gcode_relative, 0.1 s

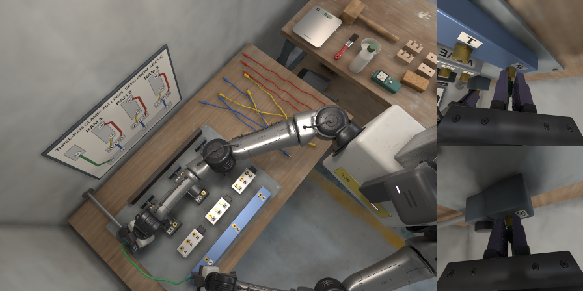R 790 -399 88, 58 -7 -81, 12 99 0, 12. L 696 -145 66, 41 -43 -80, 72 70 0, 11. Base. Camera 531 -213 1170, -20 -23 -95, -76 65 0

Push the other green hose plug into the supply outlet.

T1 G91 G1 X-0.5 Y0.3 Z0.0 A0.0 B0.0 C0.0 S0.1
T2 G91 G1 X-0.5 Y0.4 Z-0.1 A0.0 B0.0 C0.0 S0.0
